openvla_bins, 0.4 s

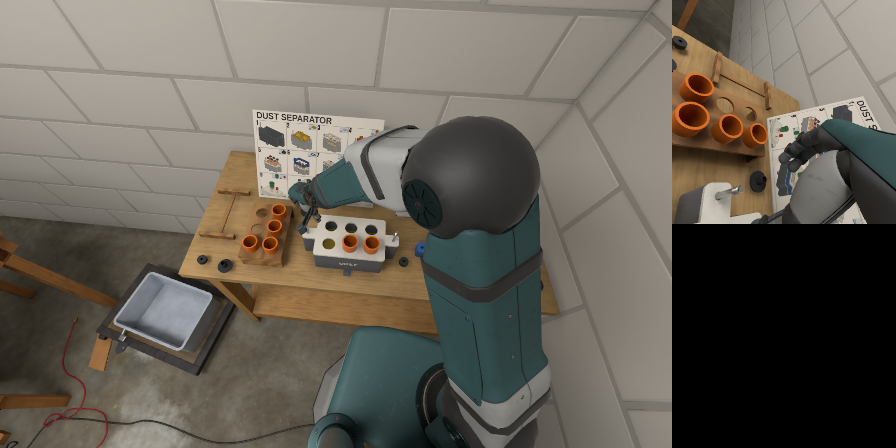R -80 -40 786, 13 42 90, -69 -61 39, 67, tips 15 6 125, 21 87 126, 4 88 125. Base. Head 21 58. Camera 826, 0 -53 -85

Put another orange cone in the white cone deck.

75 106 151 148 119 82 178 128 128 128 128 128 128 128 128 128 128 128 128 128 128
